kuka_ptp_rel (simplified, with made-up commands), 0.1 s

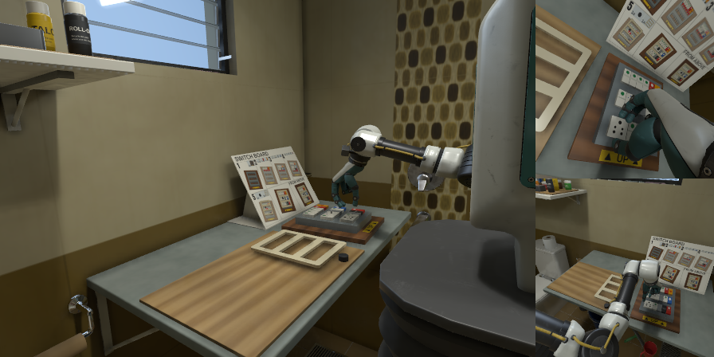R joints 12 57 97 51 -81 16, 444 -517 114, -22 3 -98, 96 -18 -22, 35, tips 15 22 125, 23 72 125, 6 72 125, -10 40 66, -22 39 59. Torso joints 365. Base. Camera 52 448 393, 59 -79 -18, -81 -59 -4

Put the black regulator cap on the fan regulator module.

PTP_REL {A1 -1.13, A2 1.11, A3 1.43, A4 3.94, A5 1.11, A6 -5.06}
GRIP(35.4)
